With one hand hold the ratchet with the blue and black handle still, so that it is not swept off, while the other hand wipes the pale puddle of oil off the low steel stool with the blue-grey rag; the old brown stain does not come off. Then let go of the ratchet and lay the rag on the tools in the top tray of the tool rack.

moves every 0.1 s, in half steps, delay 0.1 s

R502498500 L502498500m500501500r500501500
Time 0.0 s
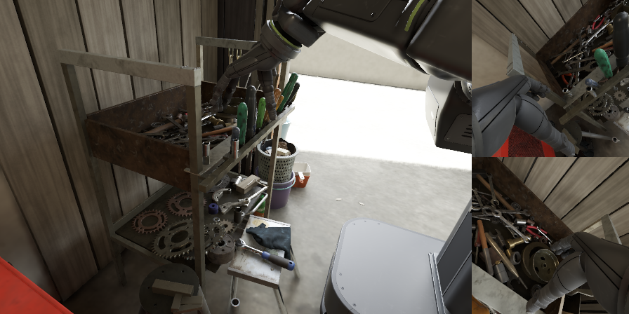C529 R523541465500600500411500546081t513490603i518589604m503590605r489590602l476588586e610491492 L508539361500600500589500453081t513510603i518411604m503410605r489410602l476412586e554506280

R506498499t500506501i500494501m500494500r500494500l500496502 L504496499500502500500t500494501i500506501m500506500r500506500l500504502
R509496496500498500500t500511501i500489501m500488500r500488500l500491504 L506494499500506500500t500489501i500511501m500512500r500512500l500509504
R520492488500496500500t500512501i500487501m500488500r500488500 L513486495500514500500t500488501i500513501m500512500r500512500
R530488479500492500500t500512500i500489500m500488500r500489500l500495502 L521478491500524500500t500488500i500511500m500512500r500512500l500505502
R544482468500490500500t500504500i500499500m500499500r500494500l501495502 L528472488500532500500t500496500i500501500m500501500r500505500l501505502
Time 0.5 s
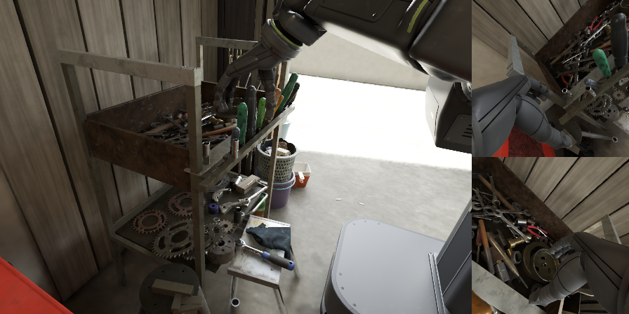C529 R524540464500600500411500545063t513501605i518576606m503578605r490578602l476580590e611490493 L509538361500600500586500450063t513499605i518424606m503423605r490423602l476420590e555507279

R557476459500486500500t501516500i500493500m500496500r500494500l501493502 L534470487500540500500t500484500i500507500m500504500r500505500l501507502
R567472451500484500500t500504500i500497500m500495500e537478510 L538474486500544500500t500497500i500503500m500504500
R576470445500482500500m500495500e544462505 L540480487500548500500t500499500
R581468441500480500500t500506499i500496500m500497500e545454500 L541490489500548500500t500493499i500504500m500504500
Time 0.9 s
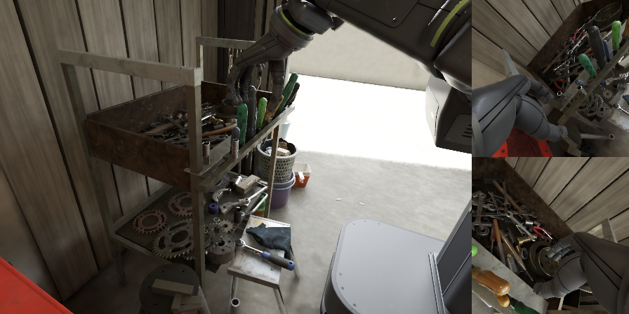C529 R533537457500600500408500538046t513512605i518570606m503571605r490571602l477573592e617487494 L514533359500600500573500432047t513489605i518430606m503429605r490429602l477427592e558512276

R583468441500480498500t500498500i500499500e546460502 L539500492500548500500t500501500i500501500m500501500
R583468441500480498500e542470503 L538518496500548500500
R583470439498480498500e537478502 L535534503500548500500t500505500
R583478437498478498500e533482503 L533562509500548500500
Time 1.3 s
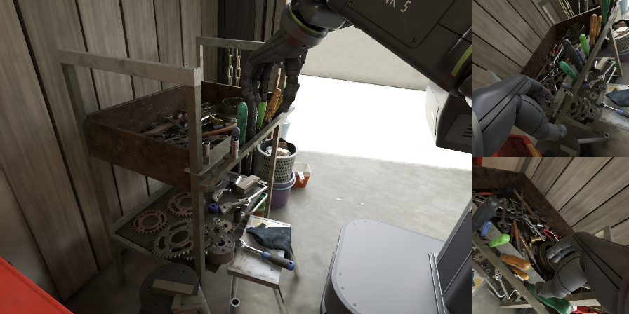C529 R546532447499600500404499528047t513510605i518569606m503570605r490570602l477572592e624481494 L520534357500600500552500414046t513490605i518431606m503430605r490429602l477428592e561517274

R580492434500476498500 L532588518500548500500
R568512438500472498500 L531612522500548500500
R552530448500470500500 L532626526500546500500
R534548458500468500500 L533628528500546500500
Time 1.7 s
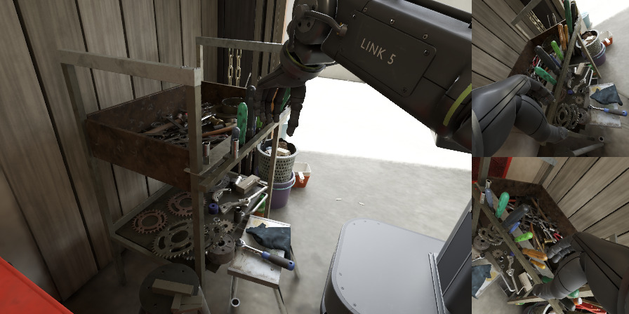C529 R559531437500600500401500514048t513509605i518569606m503570605r490570602l477572592e627480495 L525549360500600500526500404048t513491605i518431606m503430605r490429602l477428592e562520273

R519564467500466500500 L533624530500548500500
R506580472500466498500 L535614529500548500500
R499592476498466498500e475534509 L535604531500548500500e457484530
R493598477498466500500e462566512 L538592533501544506500e457494530
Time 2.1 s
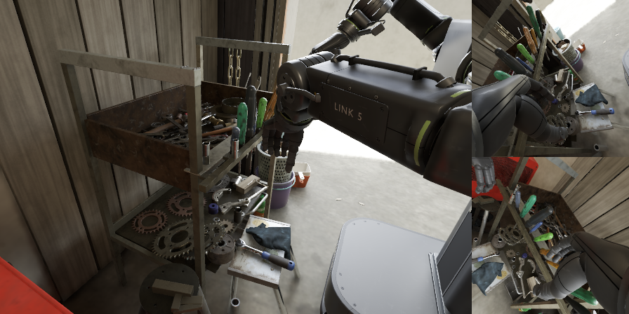C529 R561540432500600501400500498048t513509605i518569606m503570605r490570602l477572592e625484496 L529567364500600500503500400048t513491605i518431606m503430605r490429602l477428592e560518275

R491602479498466500500e459572511 L540580532503540516500
R491602479500466500500 L540570532506534527500
R491602479500466500500 L542562532507532533500
R491602477500466500500 L542556532508530535500
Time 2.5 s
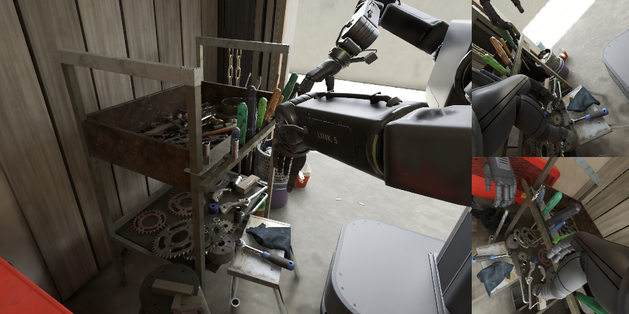C529 R560556428500600500402500478048t513509605i518569606m503570605r490570602l477572592e618494498 L535581369493600501479500402048t513491605i518431606m503430605r490429602l477428592e553518279

R491602479500466500500 L542552532508532535500
R491602479498468502500e466564493 L542548534508530535500e476524520
R491602479498468502500 L544546533508532537500
R491600479498468502500 L544542533510530537500
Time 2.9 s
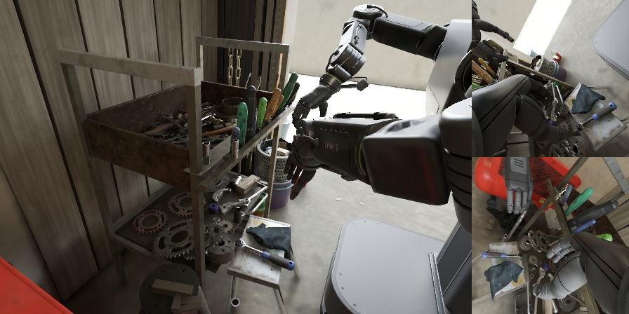C529 R558576424500600500409500458048t513509605i518569606m503570605r490570602l477572592e611508497 L542591376472596509461497408048t513491605i518431606m503430605r490429602l477428592e548521284

R491596479500468500500 L542540534510532537500
R492584483500472500500 L540536532509530533500
R493570485500478500500 L537532531507528531500
R496552491500484500500 L530524524506522525500
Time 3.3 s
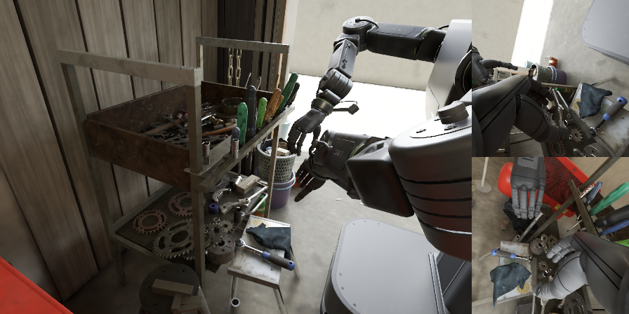C529 R556591421500600500418500443048t513509605i518569606m503570605r490570602l477572592e606516495 L548598381456588520446492416048t513491605i518431606m503430605r490429602l477428592e544526288

R498536492500488502500 L522516518504516520500
R499520496 L513510512
L507504505
hold
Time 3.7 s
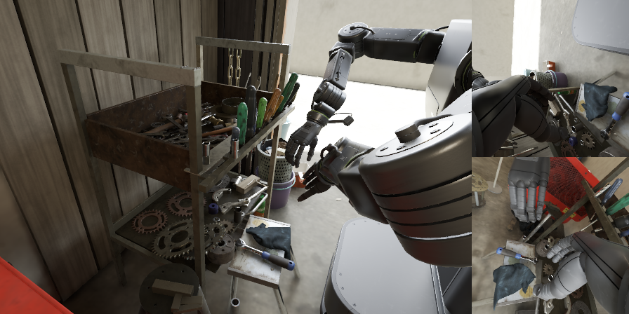C529 R555597420500600500422500437048t513509605i518569606m503570605r490570602l477572592e604519494 L551601384449582526440488421048t513491605i518431606m503430605r490429602l477428592e543530291

R502500500
hold
hold
hold
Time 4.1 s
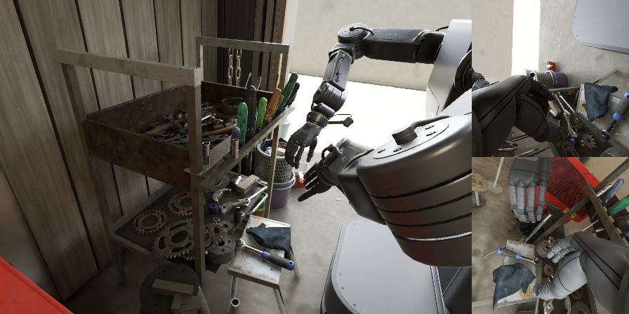C529 R555597420500600500422500437048t513509605i518569606m503570605r490570602l477572592e604519494 L551601384449582526440488421048t513491605i518431606m503430605r490429602l477428592e543530290

hold
hold
R502498502
hold
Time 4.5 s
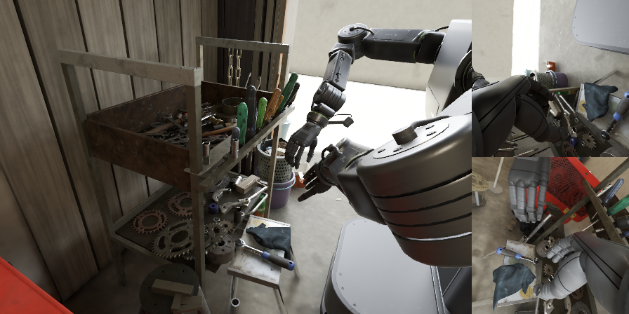C529 R555597420500600500422500437048t513509605i518569606m503570605r490570602l477572592e604519494 L551601384449582526440488421048t513491605i518431606m503430605r490429602l477428592e543530290

hold
R502498500
hold
hold
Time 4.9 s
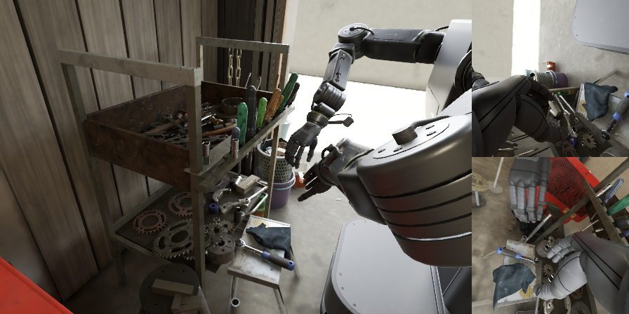C529 R556597420500600500422500437048t513509605i518569606m503570605r490570602l477572592e604519494 L551601384449582526440488421048t513491605i518431606m503430605r490429602l477428592e543530290

R502500500
R502506500e495500497 L502506502e498506500
R502518500e495512497 L502516502e498518500
R500530500e498526498 L502532500e500532500
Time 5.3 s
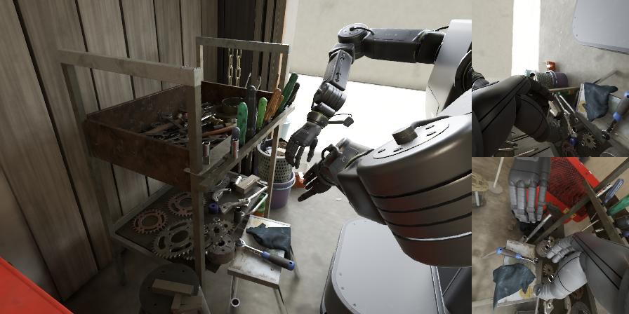C529 R556598420500600500422500437048t513509605i518569606m503570605r490570602l477572592e604520494 L551601385449582526440488421048t513491605i518431606m503430605r490429602l477428592e543531291

R500544500e500544498 L502546500e500544500
R500554500e500554500 L502554500e498550502
R502558500e500558500 L502558502e497554503
R502556500e500556500 L502556500e498554502
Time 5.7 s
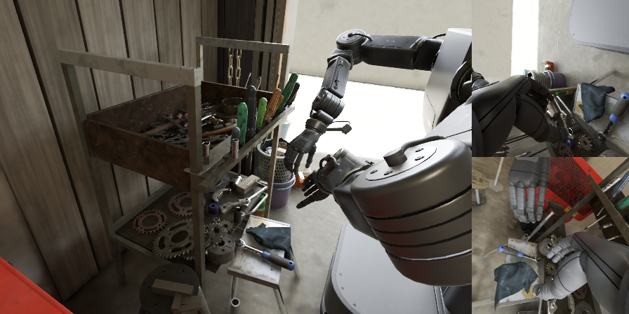C529 R556605420500600500422500437048t513509605i518569606m503570605r490570602l477572592e604528494 L551609384449582526440488421048t513491605i518431606m503430605r490429602l477428592e543538291

R502552502e500552500 L500552500e500552500
R502548502e500548500 L500548500e500550500
R500550502e500550500 L500550500e500550500
R500546500e500548500 L502546500e498548500
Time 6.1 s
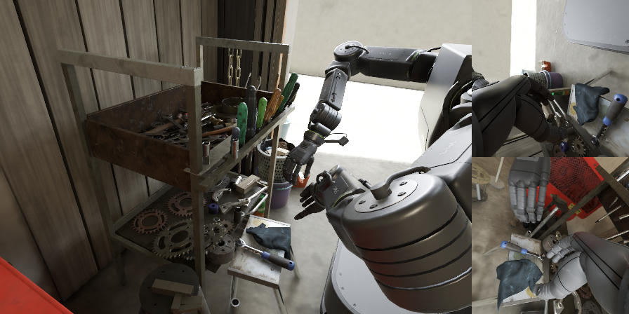C529 R556614420500600500422500437048t513509605i518569606m503570605r490570602l477572592e604536494 L551618385449582526440488421048t513491605i518431606m503430605r490429602l477428592e543547291

R500548500e500550500 L502548500e498550500
R502554500e500556500 L502554502e498556500
R502554500e500554500 L500554502e498556500
R502554500e500554500 L500554502e500556500
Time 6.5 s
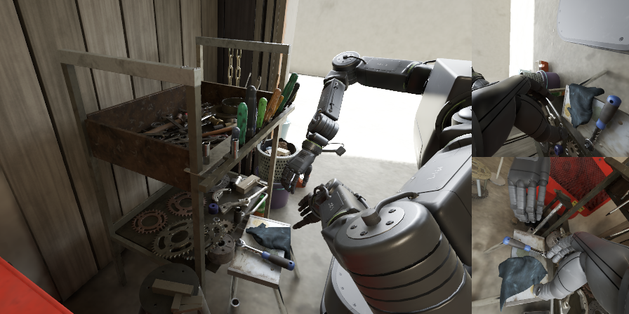C529 R556623420500600500422500437048t513509605i518569606m503570605r490570602l477572592e604545494 L551626385449582526440488421048t513491605i518431606m503430605r490429602l477428592e543556291

R500548500e500548500 L500548500e500550500
R502548500e500550500 L502548500e500548500
R500544500e500546500 L502544500e498544500
R502546500e500548500 L502546500e498546500
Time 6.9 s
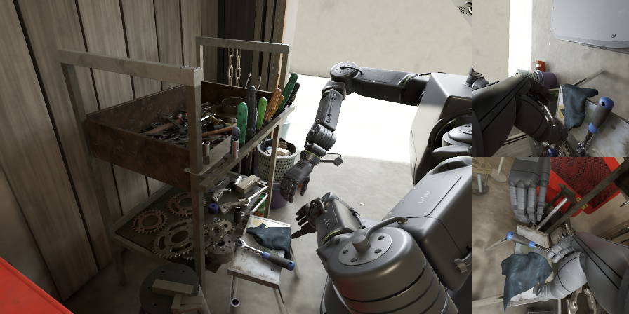C529 R556630420500600500422500437048t513509605i518569606m503570605r490570602l477572592e604551494 L551634385449582526440488421048t513491605i518431606m503430605r490429602l477428592e543562291

R500550500e500550500 L502550500e500552500
R502550500e500550500 L500550500e500552500
R500546500e500548500 L500546500e500550500
R502538500e500540500 L500538500e501546496
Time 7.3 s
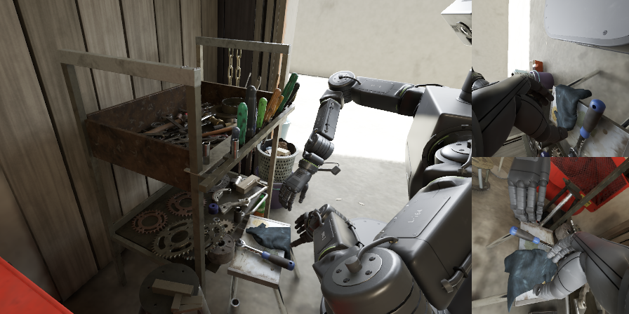C529 R556638420500600500422500437048t513509605i518569606m503570605r490570602l477572592e604559494 L551642385449582526440488421048t513491605i518431606m503430605r490429602l477428592e543570291

R500526500e500528500 L502526500e500532498
Re500516500
hold
hold
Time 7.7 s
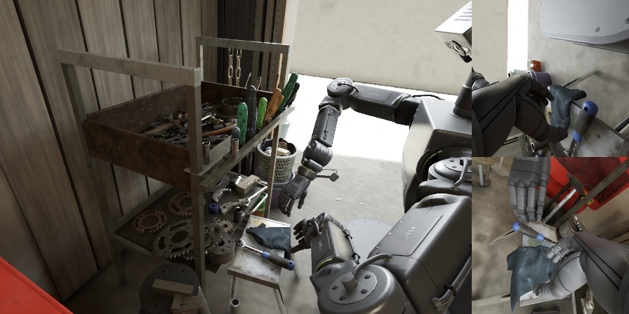C529 R556643420500600500422500437048t513509605i518569606m503570605r490570602l477572592e604565494 L551647385449582526440488421048t513491605i518431606m503430605r490429602l477428592e543576290

hold
R496506501500498500500t500504500i500496500m500496500r500496500l500495500 L498506500t500498500r500503500l500503500
R488514501500494500500i500498500m500498500 L498514500t500493500i500503500m500502500
R474530502500488498500t501516498i500493499m500496499 L494526499500500502500t500498500i500501500r500502500
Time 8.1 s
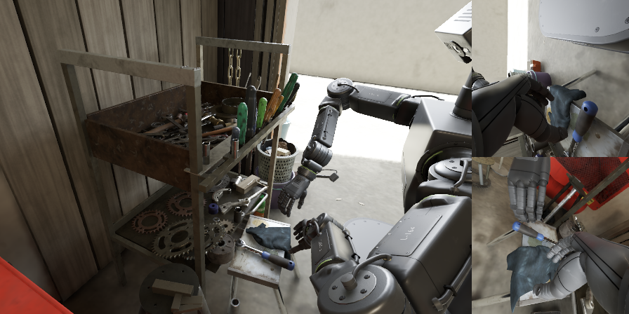C529 R555644420500600500422500437044t513511605i518567606m503568605r490568602l477569592e603565493 L551648385449582526440488421047t513490605i518431606m503430605r490431602l477430592e543576291

R461544500500482498500t500500499i500499500m500499500 L490540500t500495500i500503500m500502500
R449560501500476498500t500498500m500499500 L485554499t500502500i500500499
R443568500500472500500 L484564499
R447568501500476502500 L485564499i500499500
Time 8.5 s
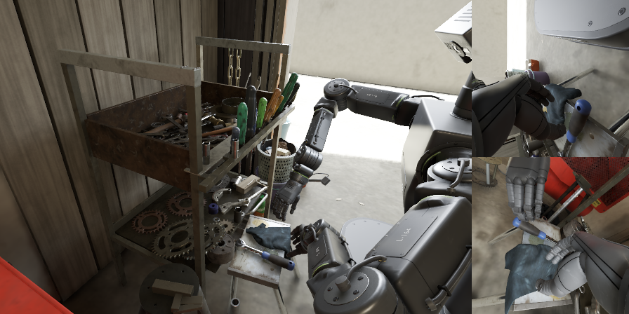C529 R549652420501600500429501429039t513514604i518565606m503566605r490566602l477567592e595564486 L549654385449582526440488421042t513487605i518433605m504432605r490432602l477431592e542580293

R459564501500482502500 L489560498
R474556502 L494552499
R486552501e488538482 L498544500
R494542501e502546500 L500534500
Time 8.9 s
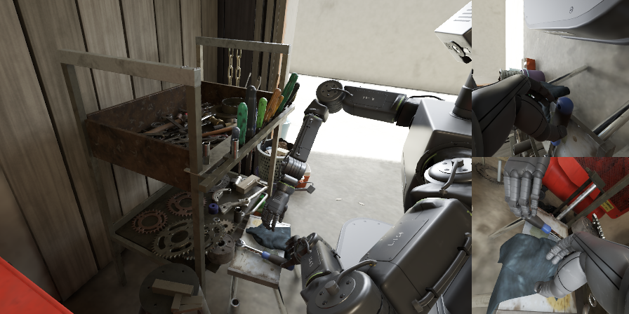C529 R542662420501600500437501422040t513513604i518566606m503566605r490566602l477567592e588565477 L547664384449582526440488421044t513489605i518432605m504432605r490432602l477431592e542585295

R500534500 L502524500
L502514500
R502510500
L500502500
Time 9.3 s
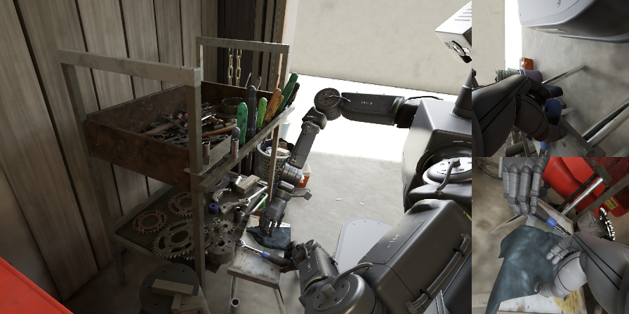C529 R542667420501600500437500422040t513513604i518565606m503566605r490566602l477567592e589570478 L547668384449582526440488421044t513489605i518432605m504432605r490432602l477431592e542587295

hold
hold
hold
Rt500503500i500497500m500498501r500497500l500497500 Lt500497500i500503500m500503500r500503500l500503500
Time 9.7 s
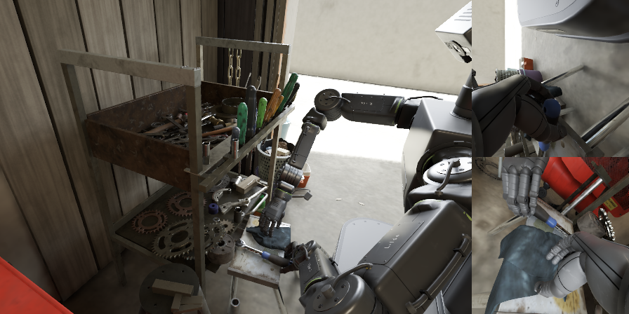C529 R542667420500600500437500422039t513513604i518565605m503565605r490566602l477567592e589571478 L547669384449582526440488421044t513489605i518432605m504432605r490432602l477431592e542587296

Rt500505500i500495500m500495500r500495500l500495500 Lt500491500i500508500m500509500r500508500l500508500
Ri500495500r500495500l500495500 Lt500488500i500512500m500512500r500512500l500512500
Rt500504500i500494500m500495500r500495500l500495500 Lt501488500i500512500m500512500r500512500l500511500
Rt500504500i500494500m500495500r500495500l500495500 Lt501495500i500506500m500506500r500505500l500505500
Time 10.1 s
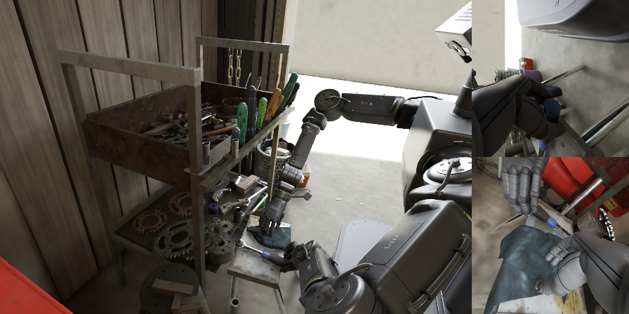C529 R541667420500600500437500422032t513517605i518562605m503561605r490562602l477563592e589571478 L547669384449582526440488421030t512482605i518440606m504440606r490439602l477439592e542587295

Rt500504500i500494500r500495500l500495500 Lt501495499i500502499m500502499r500506500l500505500
Rt500504500i500494500m500495500r500495500l500495500 Lt502482494i500507497m500505497
Rt499504500i500494500m500496500r500495500l500495500 Lt503471488i499513495m500508496r500504499
Rt499505500i500494500m500496500r500495500l500495500 Lt503469486i499514495m500510496r501507498
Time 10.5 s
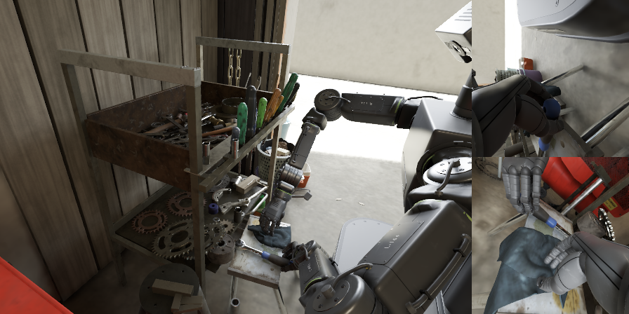C529 R541667420500600500437500422020t513522605i518555606m504555605r490555602l477556592e589571478 L547669384449582526440488421020t513478604i518448604m503443605r489446603l477447592e542587296

Rt500505500i500494500m500496500r500494500l500495500 Lt502472488m500510496r501508497
Rt500505500i500494500m500496500r500494500l500495500 Lt500481492i500508497m500509497r501511496l500502500
Rt500505500i500494500m500496501r500494500l500495500 Lt501487495i500508497m500504500r500505498
Rt500505500i500494500m500496501r500494500l500495500 Lt501491497i500507498m500501501
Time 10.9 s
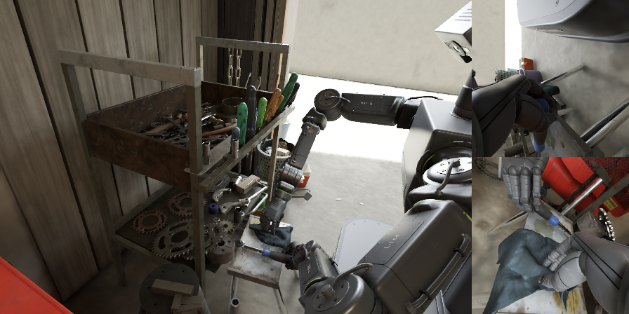C529 R541667420500600500437500422009t513527605i517547606m504550605r490548603l477549592e589571478 L547669384449582526440488421000t514461599i517454603m503454601r489447602l476448592e542587296

Rt500506500i500494499m500495500r500494500l500495500 Lt500495499i500505500m500499502r501504499
Rt500506500i500493498m500495500r500494500l500495500 Lt500499500i500503500r501503499
Rt500507499m500495500r500495499l500495500 Lt499500501i500502500
Rt500503499i500498500m500495500l500496500 Lt499502501i500501500m500500501
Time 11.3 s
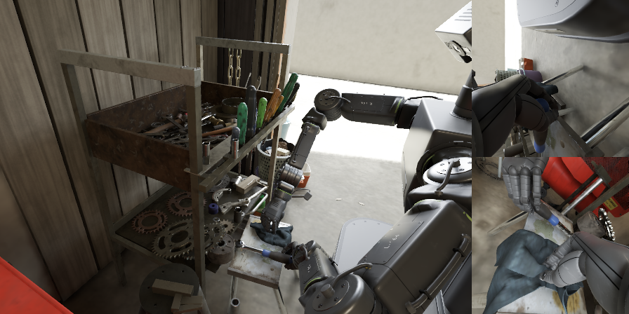C529 R541667420500600500437500422000t513531605i518543606m504544605r489542603l476544592e589571478 L547669384449582526440488421000t514463601i517454604m503454603r489446603l476448592e542587296

Rm500495500 Lt499503501m500499501r500502499
Rt501517494i499492497m500497498r500499500 Lt499503501i501500500
Rt503529487i498486493m500495496 Lt499503501i500499500
Rt505538479i498481490m501493494 Li500498501r500501500
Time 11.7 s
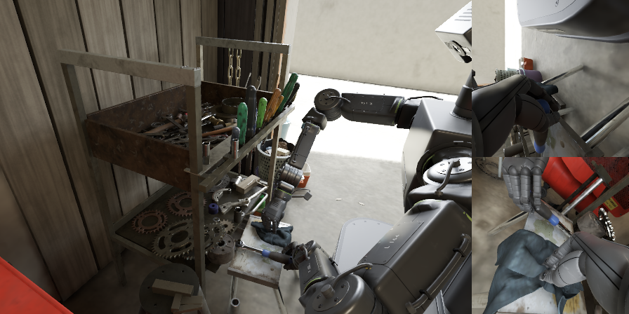C529 R541667420500600500437500422000t513530605i518542606m503540605r489539602l476540592e589571478 L547669384449582526440488421000t514467603i517455604m503453604r490447602l476449592e542587296

Rm501493495 L499498496502504500500t499502501
Ri497480490 L498496490502508500500
L496494482500512500500t500501501
Rm501492496 L495494477500516500500t500502500i500496500m500495500l500497500
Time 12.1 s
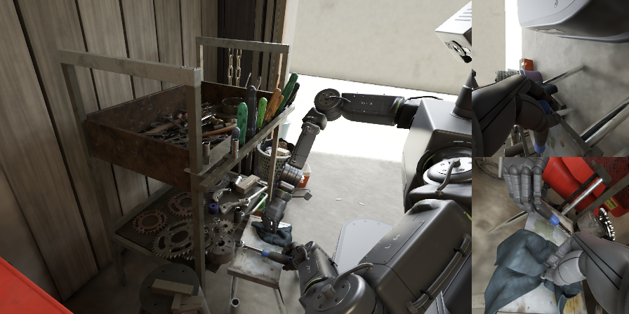C529 R542667420500600500437500422000t512533605i518544606m503541604r489538602l476540592e589571478 L547668383450582528438488422005t513470604i517453605m503453605r490447603l477449592e542585295

L497494478500516500500t500502500m500495501
L496494480500512500500t500499500i500501500m500501501l500501500
Lt500499500l500501500
hold
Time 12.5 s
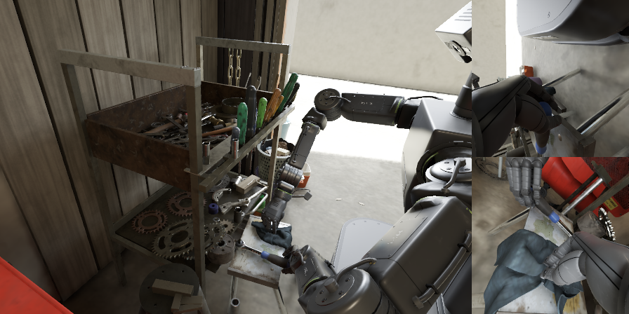C529 R542667420500600500437500422000t513533605i518543606m505542605r489538602l476540592e589571478 L546668380452582532432488427008t513472604i517451605m503450606r490447603l477448592e542581294

hold
hold
R502504498500496500500 L502498500
R499504494498492500500 L502498502
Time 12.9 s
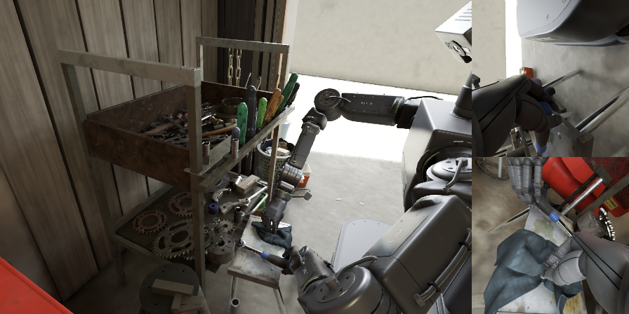C529 R542667420500600500437500422000t513533605i518543606m505542605r489538602l476540592e589570478 L546668380452582532432488428006t513471604i517453605m503453606r490447603l477448592e542581294

R496504491498486500500e461460441 L502496502
R493504487496482499500e457456434
R493504485495478497500e463474441
R492504481495470495500e473496453
